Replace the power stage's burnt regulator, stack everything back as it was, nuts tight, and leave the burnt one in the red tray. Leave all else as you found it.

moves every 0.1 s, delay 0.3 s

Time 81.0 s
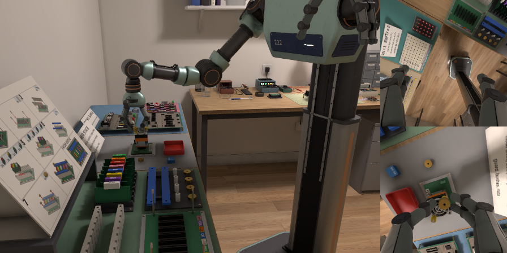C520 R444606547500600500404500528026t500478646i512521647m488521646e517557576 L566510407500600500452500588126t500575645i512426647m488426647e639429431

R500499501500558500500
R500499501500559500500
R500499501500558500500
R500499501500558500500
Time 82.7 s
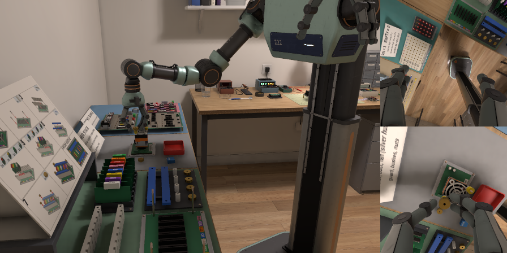C520 R443606547500600500585500553022t500480646i512519647m488520647e517556575 L566510407500600500452500588126t500575645i512426647m488426647e639429431

R501499500500456500500t500503499i500498499m500498499
R501499500499446500500t500508497i500495498m500496498
R501499500499442500500t500510497i500494498m500496498
R502499501500443501500t500510496i500493497m500494497
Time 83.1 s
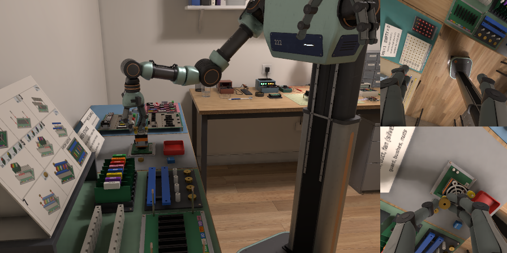C520 R443606547501600500571499571015t500483646i512515647m488515647e517556575 L566510407500600500452500588126t500575645i512426647m488426647e639429431

R502499501500443501500
R502499501500443500500i500493497
R501498502500443500500t500510496i500492497m500493497
R501498502500443500500m500492497
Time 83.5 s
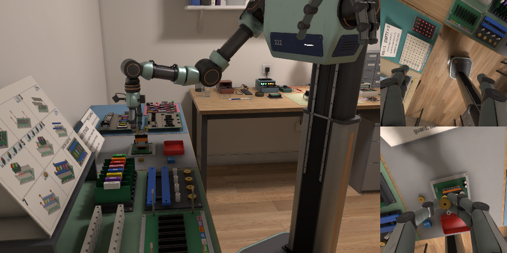C520 R444606546500600500498500600013t500485645i512515647m488515647e517556575 L566510407500600500452500588126t500575645i512426647m488426647e639429431

R501498502500443500500t500511496
R501498502500442500500
R501498502499443500500
R500499502499442500500
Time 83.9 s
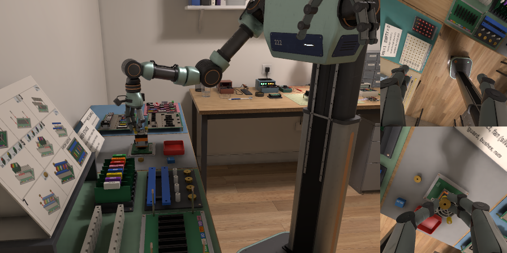C520 R444606546500600500426500567012t500485645i512515646m488515646e517557575 L566510407500600500452500588126t500575645i512426647m488426647e639429431

R500499502500443501500
R500498501500443501500
R500498501500441500500
R500498501500442500500
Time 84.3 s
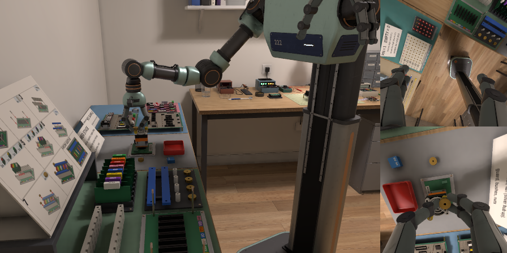C520 R444606547501600500400501490012t500485645i512515646m488514646e518557576 L566510407500600500452500588126t500575645i512426647m488426647e639429431

R500499501500442500500
R500499501500441500500
R500498501500443500500
R500498500500443500500
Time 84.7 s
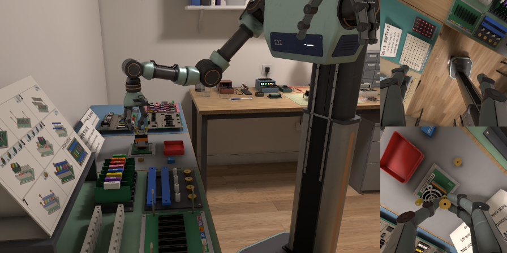C520 R444606547500600500439500421012t500485645i512515646m488514646e518557576 L566510407500600500452500588126t500575645i512426647m488426647e639429431

R500499500500442500500
R500499500500443500500
R500498500499443500500
R501498500499442500500
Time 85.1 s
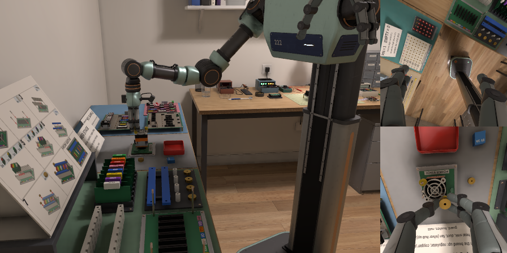C520 R443606547500600500518500402012t500485645i512515646m488514646e517556576 L566510407500600500452500588126t500575645i512426647m488426647e639429431

R501499500500442501500
R501499500500444501500
R501498500500449500500
R501498500500460500500
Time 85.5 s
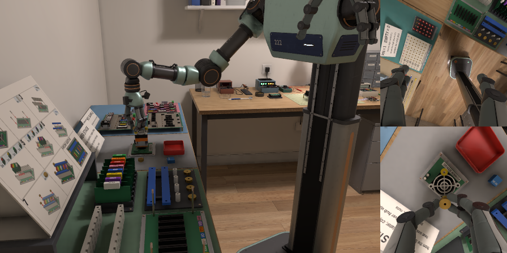C520 R443606547501600500585499447012t500485645i512515646m488515646e517556576 L566510407500600500452500588126t500575645i512426647m488426647e639429431

R501499500500476500500
hold
hold
hold
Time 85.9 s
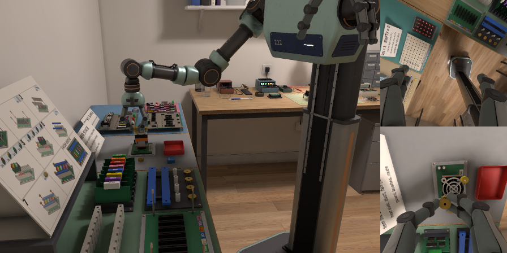C520 R443606547500600500599500515012t500485645i512515646m488515646e517556576 L566510407500600500452500588126t500575645i512426647m488426647e639429431

Rt500505498i500496499m500496499
R501498501500502500500t500499500i500499500m500499500
R501498501500506500500t500498500i500501500m500501500
R501499501500512500500t500498500i500503500m500503500
R501499501500524500500t500497500i500504500m500504500
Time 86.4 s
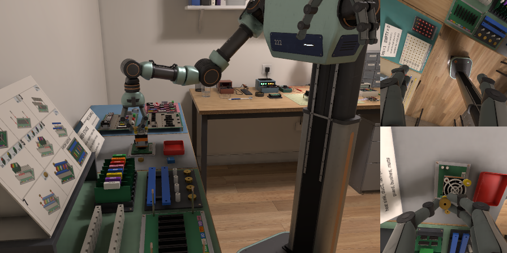C520 R443606547500600500597500523012t500485645i512515646m488515646e517556575 L566510407500600500452500588126t500575645i512426647m488426647e639429431

R501499502500537500500t500495500i500505500m500505500
R501499502500548500500m500503500
R501499502500555500500m500502500
R502499501500558500500
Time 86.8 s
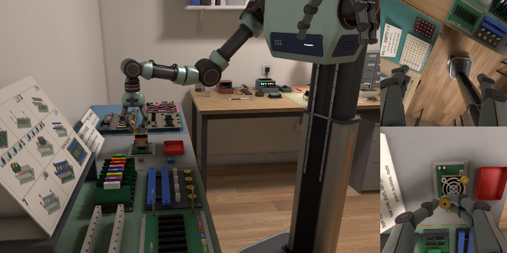C520 R443606547500600500600500505018t500482646i512517647m488517647e517556575 L566510407500600500452500588126t500575645i512426647m488426647e639429431

R502499501500559500500
R502499501500559500500
R502499501500559500500
R502499501500559500500
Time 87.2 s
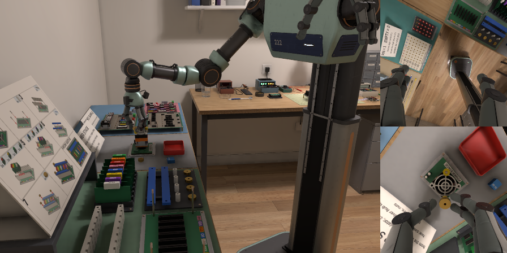C520 R443606547500600500576500436026t500478646i512521647m488521647e517556576 L566510407500600500452500588126t500575645i512426647m488426647e639429431

R502499501500557500500
R502498501500558500500
R501498500500559500500
R501499500500558500500
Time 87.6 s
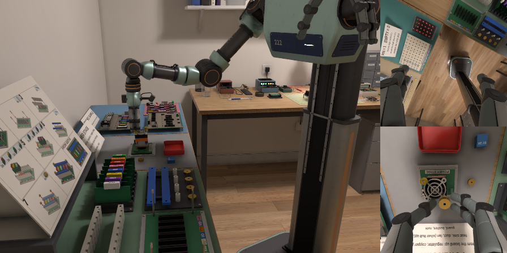C520 R444606547500600500502500400026t500478646i512521647m488521647e517557576 L566510407500600500452500588126t500575645i512426647m488426647e639429431

R501499500499558500500
R502499500499559500500
R501499500500558500500
R501499499500559500500
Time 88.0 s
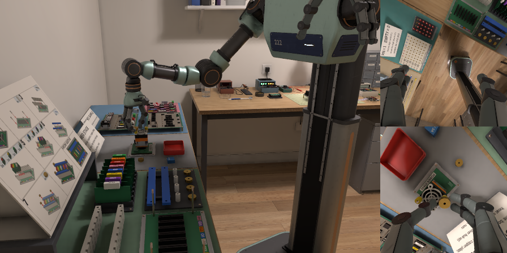C520 R444606547500600500428500431026t500478646i512521647m488521647e517557576 L566510407500600500452500588126t500575645i512426647m488426647e639429431

R501498499500558500500
R501498500500559500500
R500499500500558500500
R500499500500558500500
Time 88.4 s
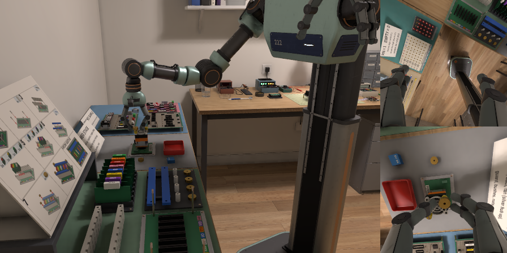C520 R444606547500600500400500507026t500478646i512521647m488521647e517557576 L566510407500600500452500588126t500575645i512426647m488426647e639429431

R500499500500559500500
R500499501500557500500
R500499501500558500500
R500499501500558500500
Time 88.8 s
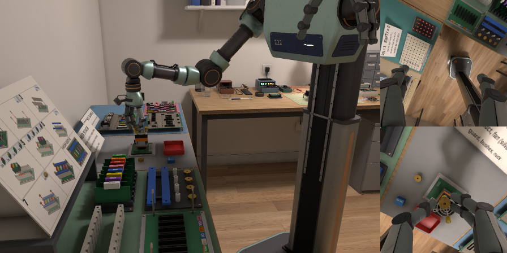C520 R444605546500600500439500580026t500478646i512521647m488521647e517557576 L566510407500600500452500588126t500575645i512426647m488426647e639429431

R500498501500559500500
R500498501500557500500
R500499501500552500500
R500499501500545500500
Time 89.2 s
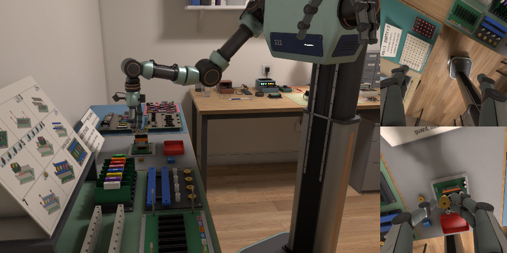C520 R443605546500600500518500598026t500478646i512521647m488521647e517556575 L566510407500600500452500588126t500575645i512426647m488426647e639429431

R500499501500528500500
R501499501500512500500
hold
hold
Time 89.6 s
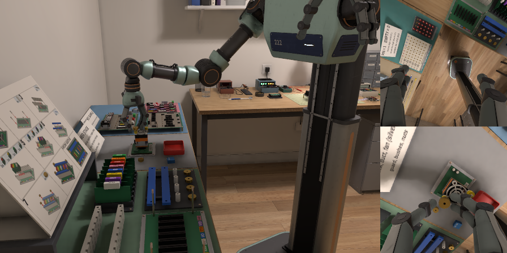C520 R443605547500600500579500561026t500478646i512521647m488521647e517556575 L566510407500600500452500588126t500575645i512426647m488426647e639429431

Rt500503500i500497500m500497500
R501499501500499500500t500506500i500495500m500495500
R501499500500498500500i500495500m500495500
R501499500500495500500t500506500i500495500m500495500
R501499500500483500500t500501500i500495500m500495500
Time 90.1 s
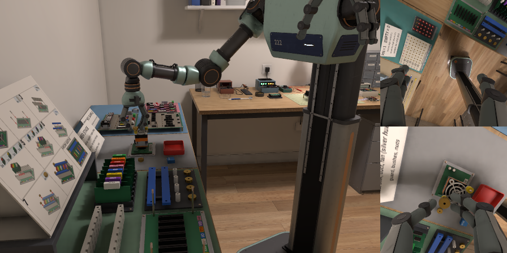C520 R443605547500600500585500552025t500478646i512521647m488520647e517556575 L566510407500600500452500588126t500575645i512426647m488426647e639429431

R501499501500468500500i500494500m500498500
R501499500500455500500t500504498i500498499m500498499
R501499500499446501500t500509497i500496498m500496498
R501499500499442501500t500513495i500494497m500493497
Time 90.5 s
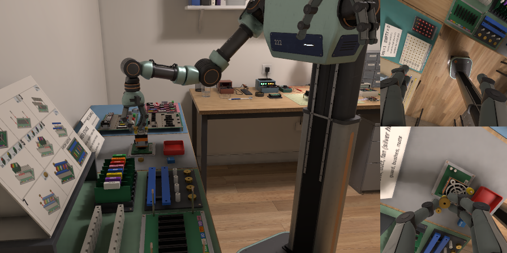C520 R443605547501600500579499561015t500483646i512516647m488515647e517556575 L566510407500600500452500588126t500575645i512426647m488426647e639429431

R502499501500443500500i500492497m500492497
R502498501500443500500i500492497m500491497
R502498501500442500500
R502498502500441501500
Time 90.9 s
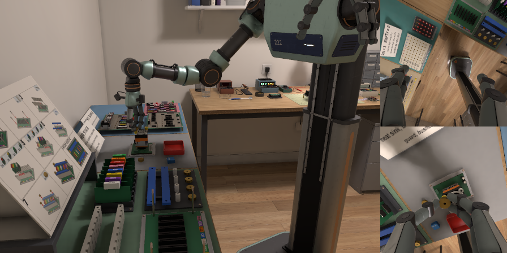C520 R443605546500600500519500598013t500485646i512515647m488515647e517556576 L566510407500600500452500588126t500575645i512426647m488426647e639429431

R501498502500441501500m500492497
R501498502500443500500
R501498502500443500500
R501499502500443500500
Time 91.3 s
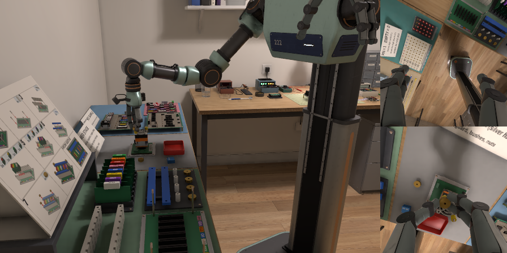C520 R444605546500600500440500580012t500485645i512514647m488514646e517557576 L566510407500600500452500588126t500575645i512426647m488426647e639429431

R501499502500441500500
R500499502500441500500
R500499501500442500500
R500499501500442500500
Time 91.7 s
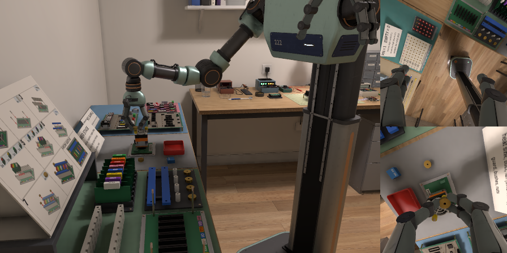C520 R444605547500600500401500511012t500485645i512514647m488514646e518557576 L566510407500600500452500588126t500575645i512426647m488426647e639429431

R500499501500443500500
R500499501500442500500
R500499501500443500500
R500499501500441500500
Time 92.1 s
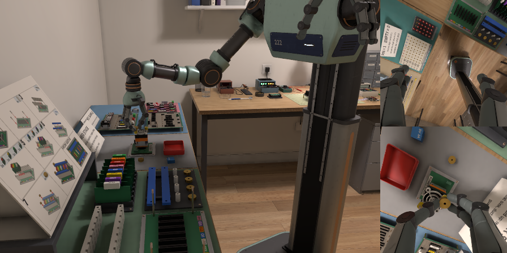C520 R444605547500600500425500434012t500485645i512514647m488514646e517557576 L566510407500600500452500588126t500575645i512426647m488426647e639429431

R500499501500443500500
R500498500500449500500
R500498500500459500500
R501498500500475500500
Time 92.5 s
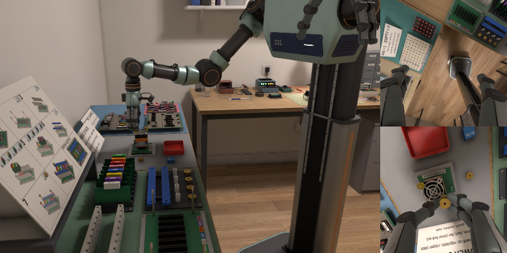C520 R443605547500600500499500400012t500485645i512514647m488514646e517556576 L566510407500600500452500588126t500575645i512426647m488426647e639429431

R501497501
hold
hold
hold
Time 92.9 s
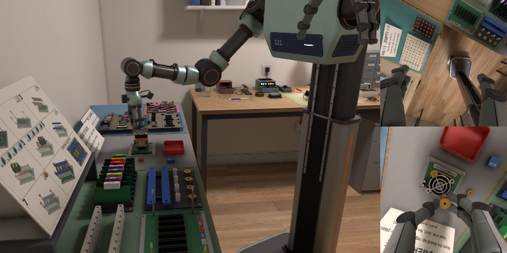C520 R443605547500600500554500416012t500485645i512514647m488514646e517556576 L566510407500600500452500588126t500575645i512426647m488426647e639429431

R501497501499502500500
R501494501499506500500
R501491506500516500500
R501489513500526500500
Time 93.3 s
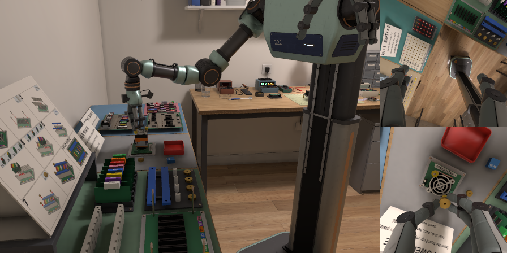C520 R443604547500600500555500416012t500485645i512514647m488514646e517556576 L566510407500600500452500588126t500575645i512426647m488426647e639429431

R502492527500538500500
R503498539500546500500
R503501547500551500500
R503502549500555500500
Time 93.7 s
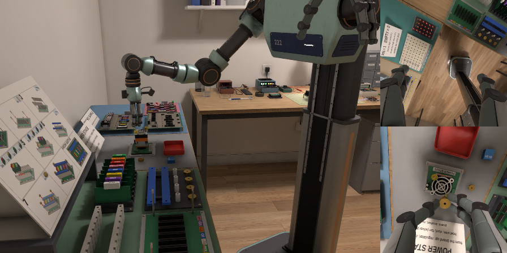C520 R443601551500600500529500404012t500485645i512514647m488514646e517556578 L566510407500600500452500588126t500575645i512426647m488426647e639429431

R502506544500555499500
R502513537500556499500
R502523526500556500500
R502533515500553500500
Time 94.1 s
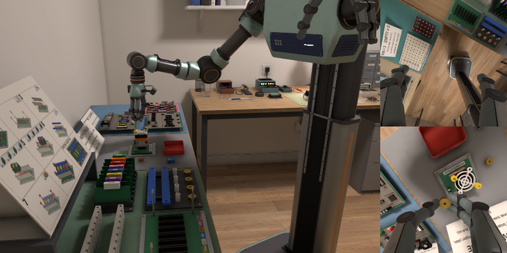C520 R445602570500600500457500410012t500485645i512514647m488514646e519556594 L566510407500600500452500588126t500575645i512426647m488426647e639429431

R502542507500546500500
R501546502500537500500
R501539500500521501500
R501526500500507501500
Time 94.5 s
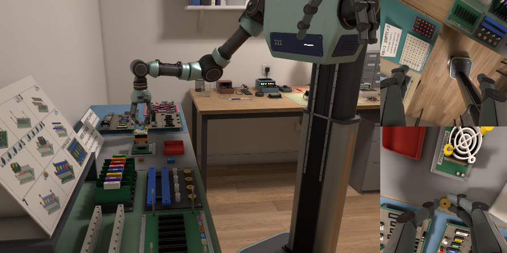C520 R446613579501600500406501465012t500485645i512514647m488514646e522556602 L566510407500600500452500588126t500575645i512426647m488426647e639429431

R501516501
R501509500
R501504500
hold
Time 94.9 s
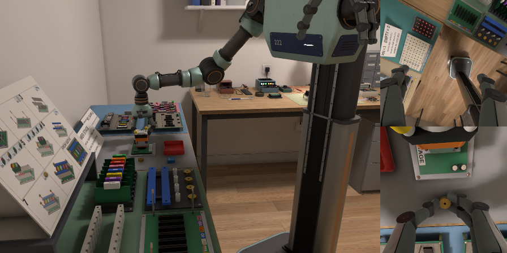C520 R446628580501600500400501491012t500485645i512514647m488514646e523558598 L566510407500600500452500588126t500575645i512426647m488426647e639429431

hold
hold
R501499500t500505498i500496498m500496498
Rt500501500i500500501m500499500
R501498501t500498500i500501500m500501500
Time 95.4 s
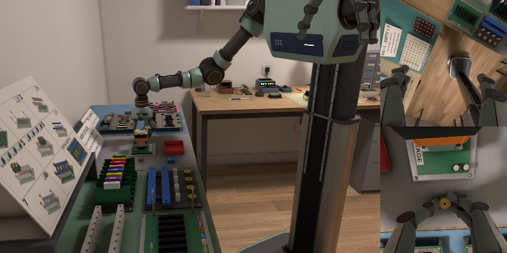C520 R446630579500600500400500491012t500485645i512514647m488514646e522558597 L566510407500600500452500588126t500575645i512426647m488426647e639429431

R501497501t500497500i500503500m500503500
R501492501t500496500i500504500m500504500
R501483500t500496500i500505500m500505500
R501470500m500503500
R501459500
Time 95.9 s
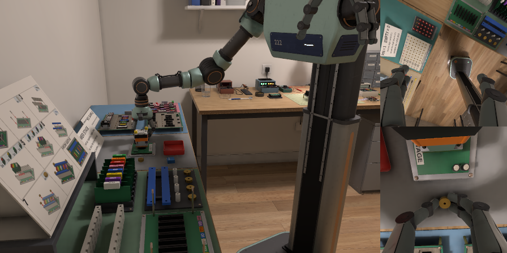C520 R446629579500600500400500490016t500483646i512516647m488516647e523558597 L566510407500600500452500588126t500575645i512426647m488426647e639429431

R500451498
R501452493
R500460479
R501474464
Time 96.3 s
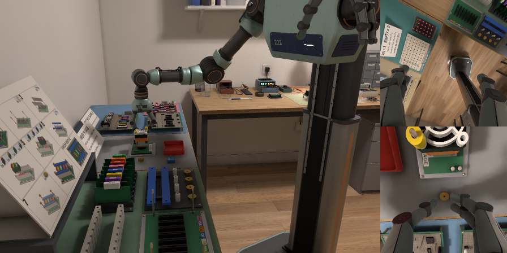C520 R446618579500600500400500490024t500479646i512521647m488520647e523557601 L566510407500600500452500588126t500575645i512426647m488426647e639429431

R501487453
R500495450
R500500452
R501501457
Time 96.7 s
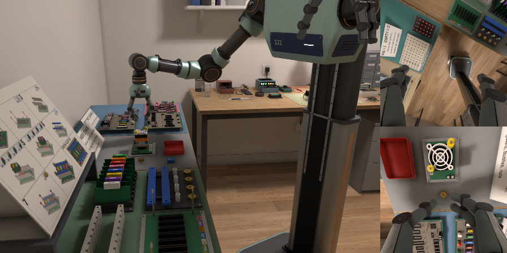C520 R445603571500600500400500490025t500479646i512521647m488520647e520556598 L566510407500600500452500588126t500575645i512426647m488426647e639429431

R501506471
R501512485
R501513496
R501510499
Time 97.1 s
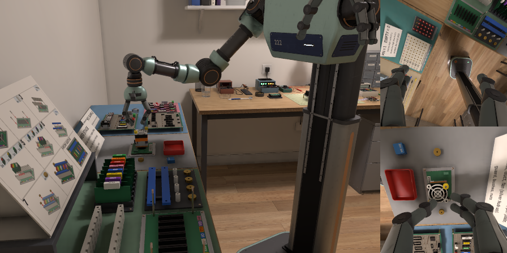C520 R444602551501600500400500490025t500479646i512521647m488520647e517557580 L566510407500600500452500588126t500575645i512426647m488426647e639429431

R501507501
R501505501
hold
hold
